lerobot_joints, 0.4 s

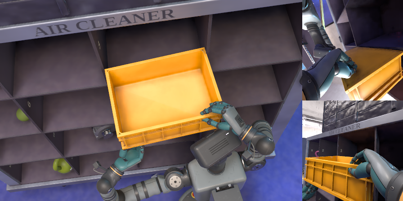R joints 169 2 -24 50 -117 100 -112, 115 48 503, 46 78 -42, 68 0 73, 3, tips 15 40 124, 20 64 125, 4 51 125, -12 53 122, -26 77 109. L joints 122 96 -31 96 -30 73 25, 170 314 363, 55 -38 75, -19 81 55, 0, tips 14 -40 123, 22 -49 125, 4 -49 125, -12 -50 121, -27 -53 109. Torso joints 657. Camera -416 265 1787, 45 -3 -89, -23 -97 -8
{"right_j1.pos": 169.1, "right_j2.pos": 1.8, "right_j3.pos": -23.8, "right_j4.pos": 49.9, "right_j5.pos": -117.1, "right_j6.pos": 100.2, "right_j7.pos": -111.6, "right_grip.pos": 3, "right_thumb_x.pos": 15.3, "right_thumb_y.pos": 40.1, "right_thumb_z.pos": 123.7, "right_index_x.pos": 20.3, "right_index_y.pos": 64.5, "right_index_z.pos": 124.8, "right_middle_x.pos": 4.0, "right_middle_y.pos": 51.0, "right_middle_z.pos": 125.4, "right_ring_x.pos": -12.3, "right_ring_y.pos": 53.1, "right_ring_z.pos": 122.0, "right_little_x.pos": -26.4, "right_little_y.pos": 76.7, "right_little_z.pos": 109.0, "left_j1.pos": 121.6, "left_j2.pos": 96.1, "left_j3.pos": -30.8, "left_j4.pos": 96.0, "left_j5.pos": -30.0, "left_j6.pos": 72.7, "left_j7.pos": 24.5, "left_grip.pos": 0, "left_thumb_x.pos": 13.8, "left_thumb_y.pos": -40.4, "left_thumb_z.pos": 123.5, "left_index_x.pos": 21.6, "left_index_y.pos": -48.8, "left_index_z.pos": 125.1, "left_middle_x.pos": 3.8, "left_middle_y.pos": -49.0, "left_middle_z.pos": 124.7, "left_ring_x.pos": -12.4, "left_ring_y.pos": -50.4, "left_ring_z.pos": 121.4, "left_little_x.pos": -27.5, "left_little_y.pos": -52.8, "left_little_z.pos": 109.4, "t1.pos": 657.1}

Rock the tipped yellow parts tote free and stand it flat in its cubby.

{"right_j1.pos": 169.3, "right_j2.pos": 1.5, "right_j3.pos": -24.8, "right_j4.pos": 50.2, "right_j5.pos": -118.0, "right_j6.pos": 100.4, "right_j7.pos": -110.0, "right_grip.pos": 0, "right_thumb_x.pos": 17.2, "right_thumb_y.pos": 67.6, "right_thumb_z.pos": 110.5, "right_index_x.pos": 20.1, "right_index_y.pos": 49.8, "right_index_z.pos": 119.9, "right_middle_x.pos": 4.9, "right_middle_y.pos": 43.7, "right_middle_z.pos": 122.0, "right_ring_x.pos": -12.3, "right_ring_y.pos": 53.2, "right_ring_z.pos": 122.0, "right_little_x.pos": -29.3, "right_little_y.pos": 73.7, "right_little_z.pos": 109.0, "left_j1.pos": 121.0, "left_j2.pos": 95.8, "left_j3.pos": -31.9, "left_j4.pos": 95.3, "left_j5.pos": -29.3, "left_j6.pos": 72.3, "left_j7.pos": 22.8, "left_grip.pos": 0, "left_thumb_x.pos": 14.8, "left_thumb_y.pos": -42.4, "left_thumb_z.pos": 122.5, "left_index_x.pos": 21.9, "left_index_y.pos": -49.9, "left_index_z.pos": 125.1, "left_middle_x.pos": 3.4, "left_middle_y.pos": -48.8, "left_middle_z.pos": 124.4, "left_ring_x.pos": -12.5, "left_ring_y.pos": -50.3, "left_ring_z.pos": 121.6, "left_little_x.pos": -27.4, "left_little_y.pos": -53.7, "left_little_z.pos": 109.3, "t1.pos": 657.3}
